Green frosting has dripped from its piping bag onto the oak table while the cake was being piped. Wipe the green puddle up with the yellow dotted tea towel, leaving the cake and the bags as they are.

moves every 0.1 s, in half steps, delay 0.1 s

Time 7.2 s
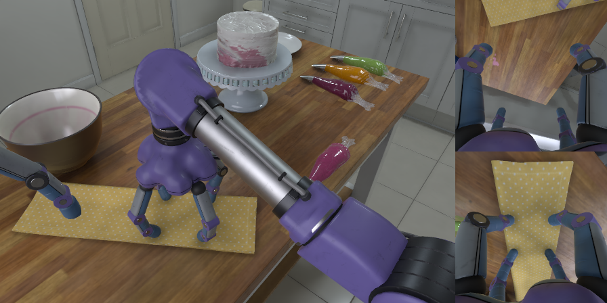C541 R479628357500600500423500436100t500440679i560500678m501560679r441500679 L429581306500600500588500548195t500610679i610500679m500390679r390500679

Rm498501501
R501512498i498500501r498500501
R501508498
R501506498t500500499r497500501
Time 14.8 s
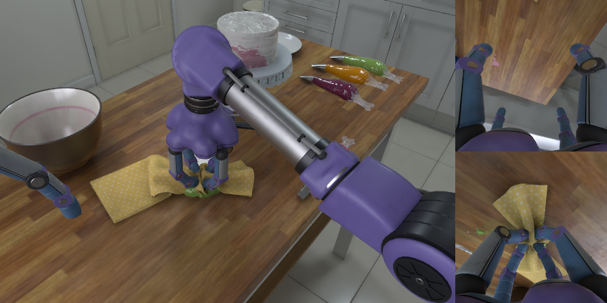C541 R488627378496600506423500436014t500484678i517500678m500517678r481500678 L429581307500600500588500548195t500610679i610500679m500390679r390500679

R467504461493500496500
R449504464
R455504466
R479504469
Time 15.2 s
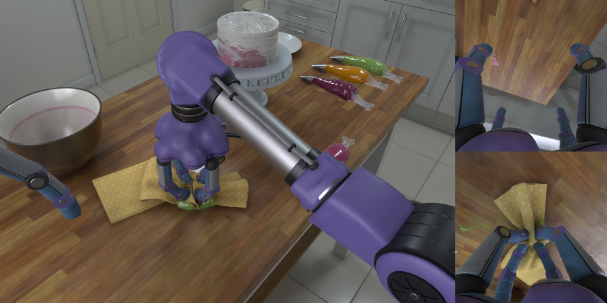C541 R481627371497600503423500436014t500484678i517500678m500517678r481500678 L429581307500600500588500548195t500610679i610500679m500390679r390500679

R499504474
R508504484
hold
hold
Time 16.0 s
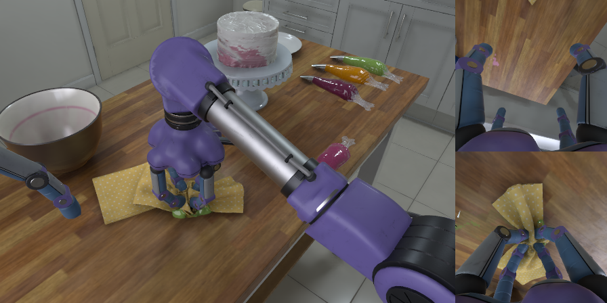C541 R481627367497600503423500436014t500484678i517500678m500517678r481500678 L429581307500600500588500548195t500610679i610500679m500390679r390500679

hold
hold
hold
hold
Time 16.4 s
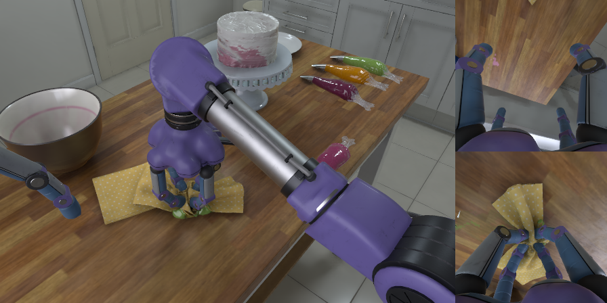C541 R481627367497600503423500436014t500484678i517500678m500517678r481500678 L429581307500600500588500548195t500610679i610500679m500390679r390500679

hold
hold
hold
hold
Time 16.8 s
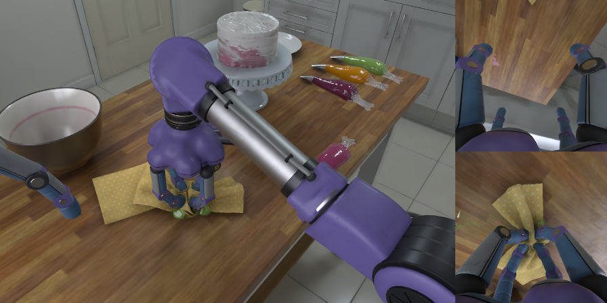C541 R481627367497600503423500436014t500484678i517500678m500517678r481500678 L429581307500600500588500548195t500610679i610500679m500390679r390500679

hold
hold
hold
hold
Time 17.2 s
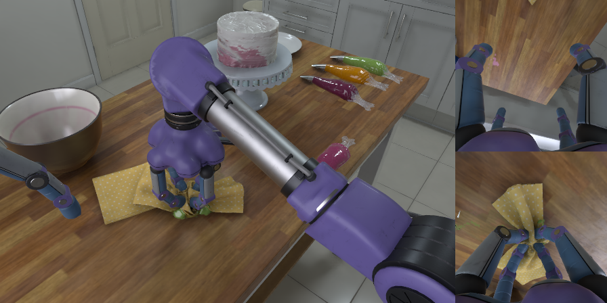C541 R481627367497600503423500436014t500484678i517500678m500517678r481500678 L429581307500600500588500548195t500610679i610500679m500390679r390500679

hold
hold
hold
hold
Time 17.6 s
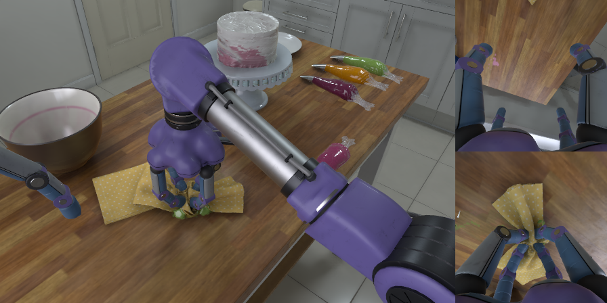C541 R481627367497600503423500436014t500484678i517500678m500517678r481500678 L429581307500600500588500548195t500610679i610500679m500390679r390500679

hold
hold
hold
hold
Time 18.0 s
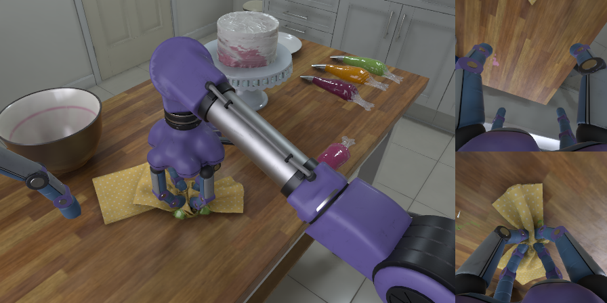C541 R481627367497600503423500436014t500484678i517500678m500517678r481500678 L429581307500600500588500548195t500610679i610500679m500390679r390500679

hold
hold
hold
hold
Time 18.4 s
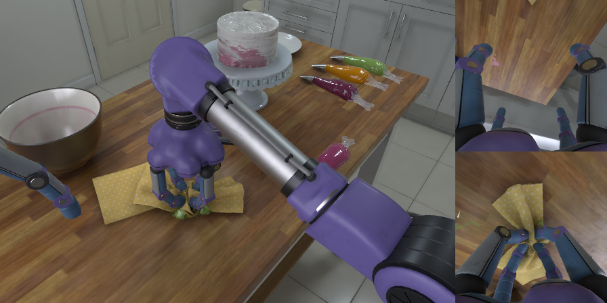C541 R481627367497600503423500436014t500484678i517500678m500517678r481500678 L429581307500600500588500548195t500610679i610500679m500390679r390500679

hold
hold
hold
hold
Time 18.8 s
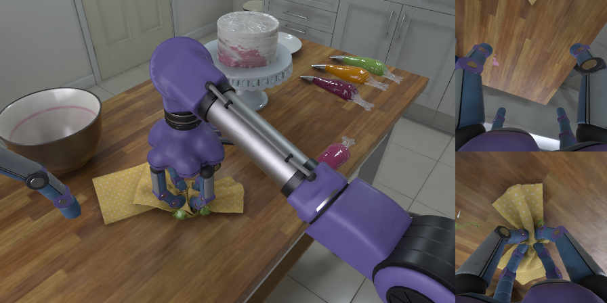C541 R481627367497600503423500436014t500484678i517500678m500517678r481500678 L429581307500600500588500548195t500610679i610500679m500390679r390500679

hold
hold
hold
hold
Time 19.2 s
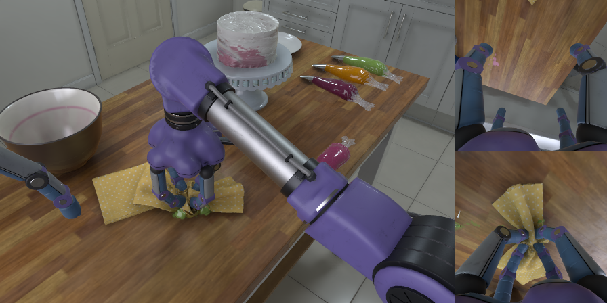C541 R481627367497600503423500436014t500484678i517500678m500517678r481500678 L429581307500600500588500548195t500610679i610500679m500390679r390500679

hold
hold
hold
hold
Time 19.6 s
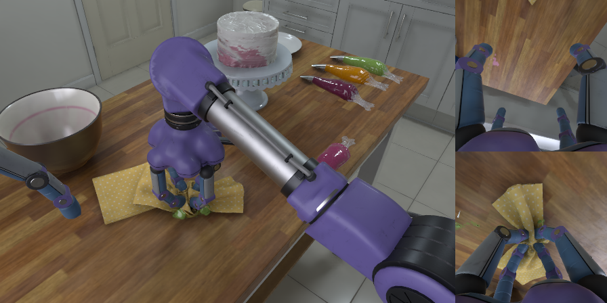C541 R481627367497600503423500436014t500484678i517500678m500517678r481500678 L429581307500600500588500548195t500610679i610500679m500390679r390500679

hold
R501504498
hold
hold
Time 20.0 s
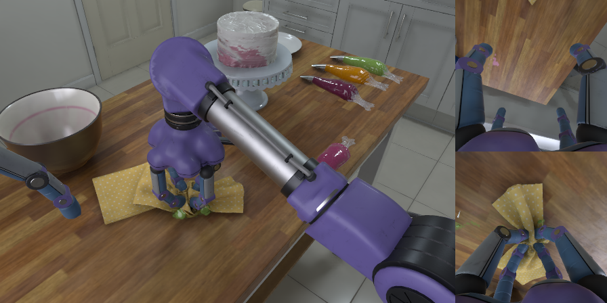C541 R481627367497600503423500436014t500484678i517500678m500517678r481500678 L429581307500600500588500548195t500610679i610500679m500390679r390500679

hold
hold
hold
hold
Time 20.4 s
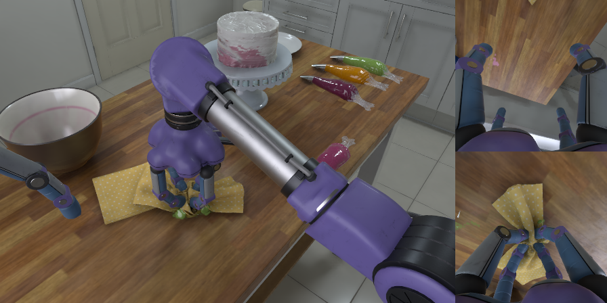C541 R481627367497600503423500436014t500484678i517500678m500517678r481500678 L429581307500600500588500548195t500610679i610500679m500390679r390500679

hold
hold
hold
hold
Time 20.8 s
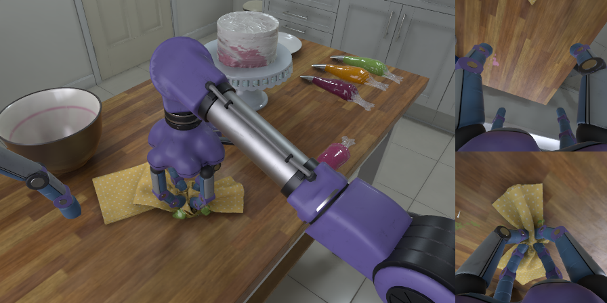C541 R481627367497600503423500436014t500484678i517500678m500517678r481500678 L429581307500600500588500548195t500610679i610500679m500390679r390500679

hold
hold
hold
hold
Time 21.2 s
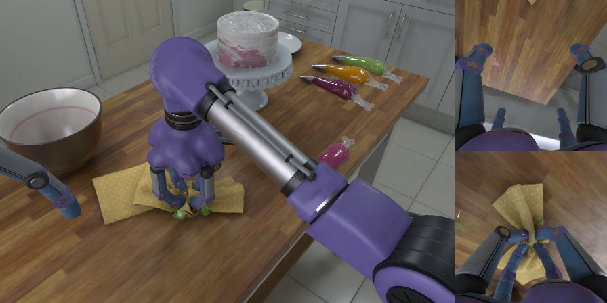C541 R481627367497600503423500436014t500484678i517500678m500517678r481500678 L429581307500600500588500548195t500610679i610500679m500390679r390500679

hold
R503484511
R507464527
R509450547502500501500
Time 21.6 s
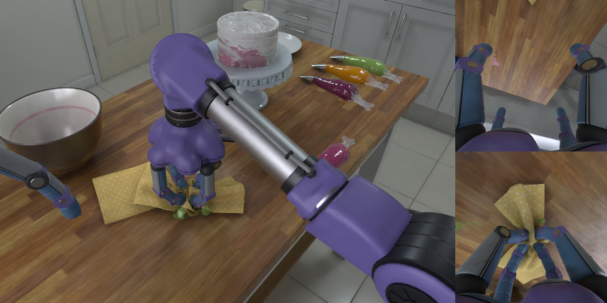C541 R481624370497600503423500436014t500484678i517500678m500517678r481500678 L429581307500600500588500548195t500610679i610500679m500390679r390500679

R513450564503500502500
R516466585506500506500
R520488599511500509500
R520502606513500510500
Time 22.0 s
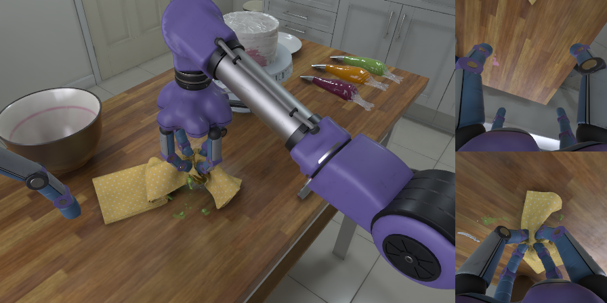C541 R485617386494600506423500436014t500484678i517500678m500517678r481500678 L429581307500600500588500548195t500610679i610500679m500390679r390500679

R518504605514500511500
R519510596515500509500
R517522580514500508500
R510536553
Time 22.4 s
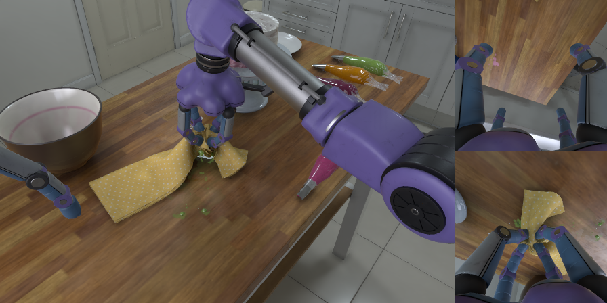C541 R488620406488598514423500436014t500484678i517500678m500517678r481500678 L429581307500600500588500548195t500610679i610500679m500390679r390500679

R504546528
R499540509
R502528501
R511516490
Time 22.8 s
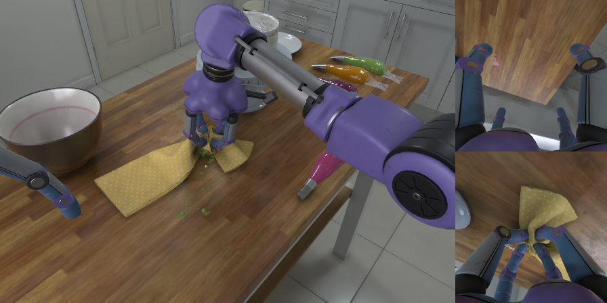C541 R489627410488598516423500436014t500484678i517500678m500517678r481500678 L429581307500600500588500548195t500610679i610500679m500390679r390500679

R517508480
R503508476
R479506478
R460506478
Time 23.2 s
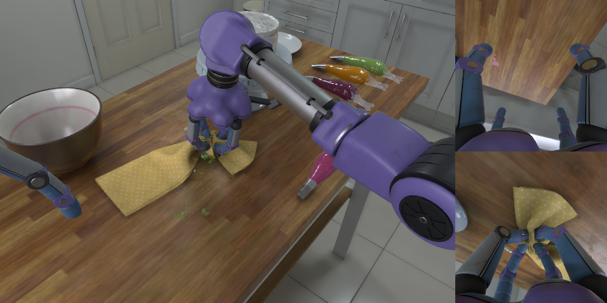C541 R489627406487598517423501436014t500484678i517499678m500517678r481500678 L429581307500600500588500548195t500610679i610500679m500390679r390500679

R460506473
R491506469
R526506464
R549506462
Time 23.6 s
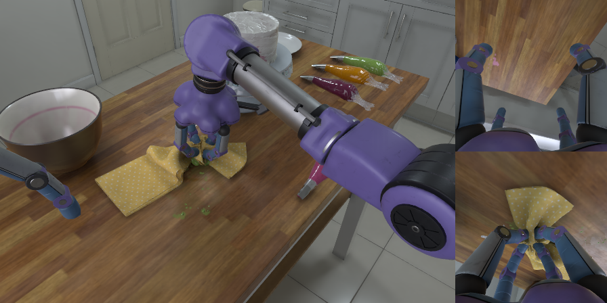C541 R487627401487598517423501436014t500484678i517500678m500517678r481500678 L429581307500600500588500548195t500610679i610500679m500390679r390500679

R547506461
R508506463495500497500
R462506466491500495500
R433506464490500494500
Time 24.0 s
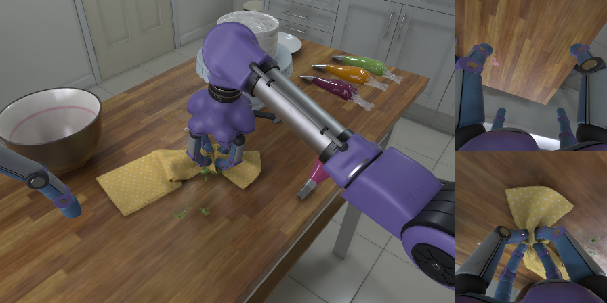C541 R489627393488598515423501436014t500484678i517499678m500517678r481500678 L429581307500600500588500548195t500610679i610500679m500390679r390500679

R435506461490500494500
R477504458491500495500
R523504455492500493500
R550506453492500493500
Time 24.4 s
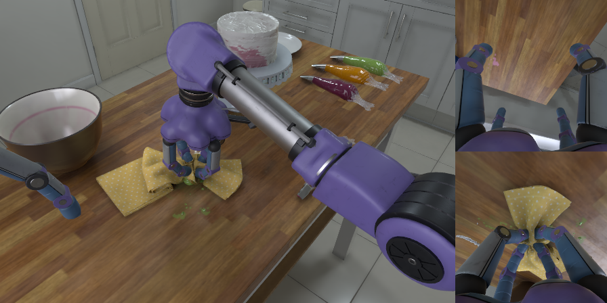C541 R484627385493599509423500436014t500484678i517500678m500517678r481500678 L429581307500600500588500548195t500610679i610500679m500390679r390500679

R546506455491500495500
R505506456490500494500
R463504461490500494500
R437504462491498495500
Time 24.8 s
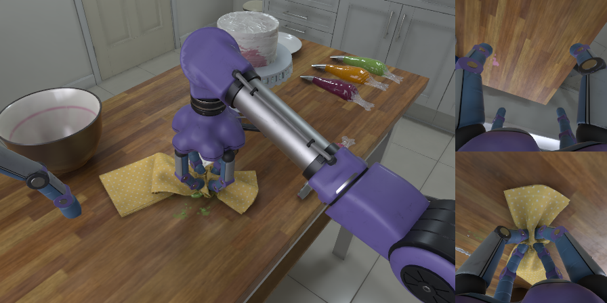C541 R486627377496600504423500437014t500484678i517499678m500517678r481500678 L429581307500600500588500548195t500610679i610500679m500390679r390500679

R440504464
R468504464
R496504467
R508506479500500500500
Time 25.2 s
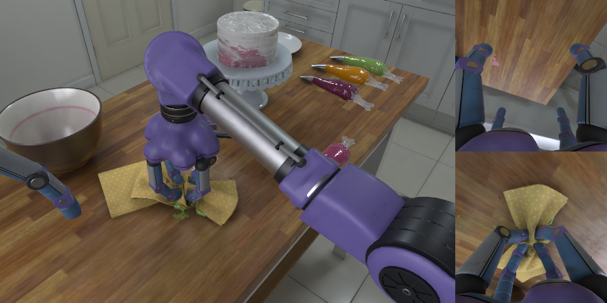C541 R479627370497600503423500436014t500484678i517500678m500517678r481500678 L429581307500600500588500548195t500610679i610500679m500390679r390500679

hold
hold
hold
hold
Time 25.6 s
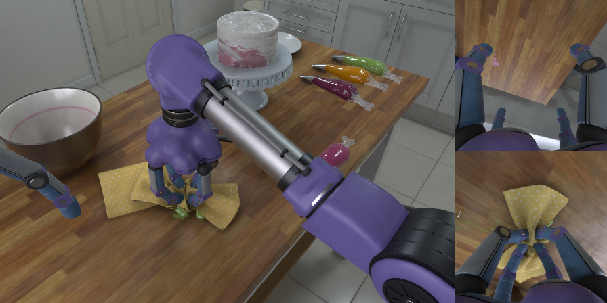C541 R480627369497600503423500436014t500484678i517500678m500517678r481500678 L429581307500600500588500548195t500610679i610500679m500390679r390500679

hold
hold
hold
hold
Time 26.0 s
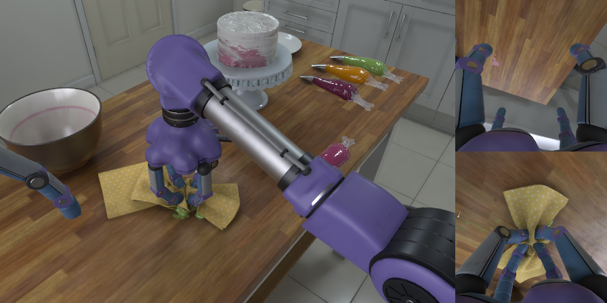C541 R480627369497600503423500436014t500484678i517500678m500517678r481500678 L429581307500600500588500548195t500610679i610500679m500390679r390500679

hold
hold
hold
hold
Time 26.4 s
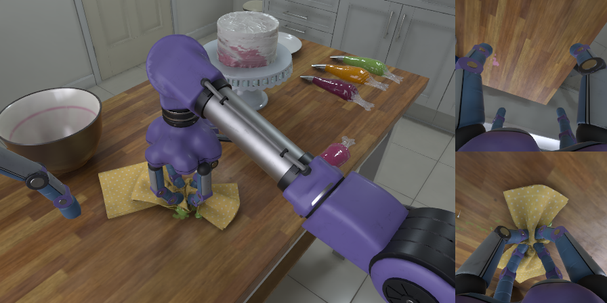C541 R480627369497600503423500436014t500484678i517500678m500517678r481500678 L429581307500600500588500548195t500610679i610500679m500390679r390500679

hold
hold
hold
hold
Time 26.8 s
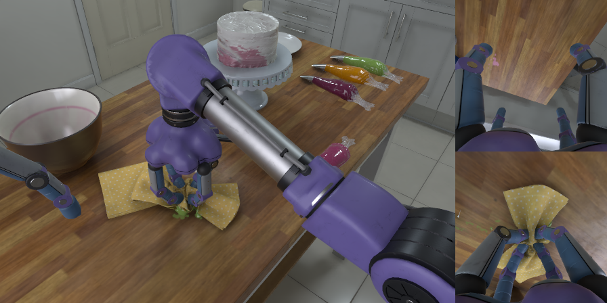C541 R480627369497600503423500436014t500484678i517500678m500517678r481500678 L429581307500600500588500548195t500610679i610500679m500390679r390500679

hold
hold
hold
hold
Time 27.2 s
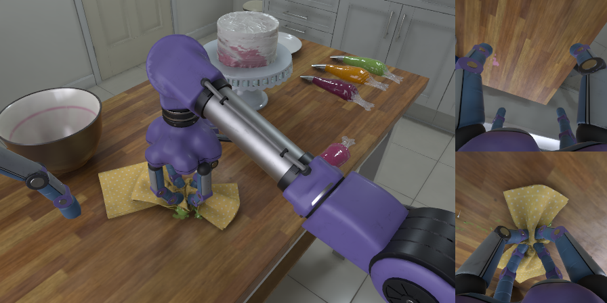C541 R480627369497600503423500436014t500484678i517500678m500517678r481500678 L429581307500600500588500548195t500610679i610500679m500390679r390500679

hold
hold
hold
hold
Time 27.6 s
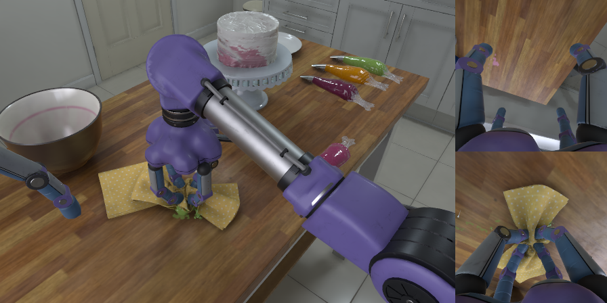C541 R480627369497600503423500436014t500484678i517500678m500517678r481500678 L429581307500600500588500548195t500610679i610500679m500390679r390500679

hold
hold
hold
hold
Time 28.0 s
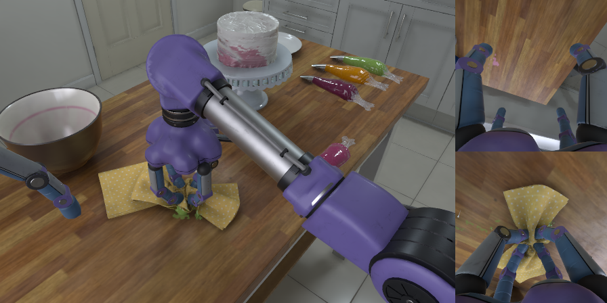C541 R480627369497600503423500436014t500484678i517500678m500517678r481500678 L429581307500600500588500548195t500610679i610500679m500390679r390500679

hold
hold
hold
hold
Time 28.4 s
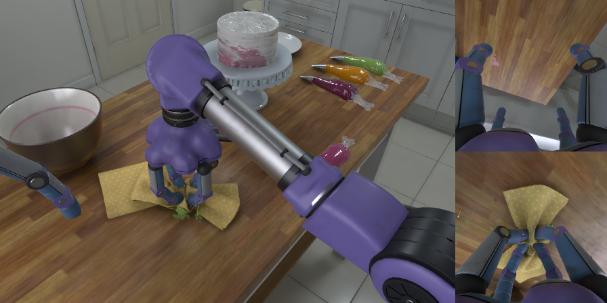C541 R480627369497600503423500436014t500484678i517500678m500517678r481500678 L429581307500600500588500548195t500610679i610500679m500390679r390500679

hold
hold
hold
hold
